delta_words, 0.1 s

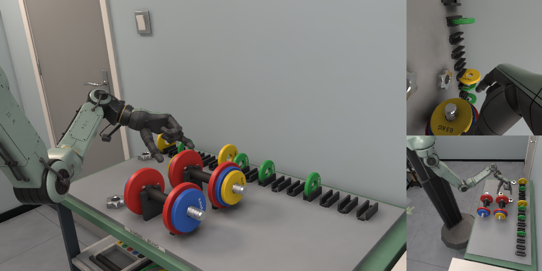R -119 424 1096, 58 59 -56, 70 0 72, 71, tips 20 -5 149, 20 117 150, 8 53 90, -13 48 79. Base. Camera 554, -3 33 94, 100 8 0

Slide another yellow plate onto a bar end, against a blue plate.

R right 26 up 18 away 39 tipaway 1 tipright 1t500500500i500501500m500500500r500500500 B500500500
